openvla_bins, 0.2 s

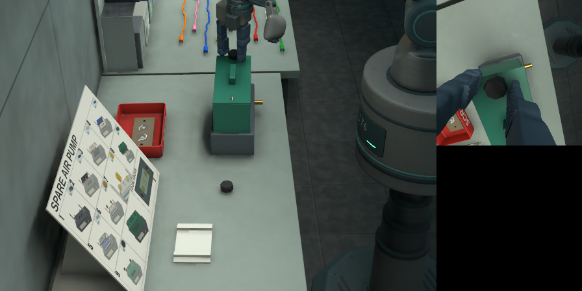R 57 -235 1915, 2 80 60, 83 32 -46, 41. Camera 1146, -2 -80 -60

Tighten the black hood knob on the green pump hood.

130 125 132 126 69 83 118
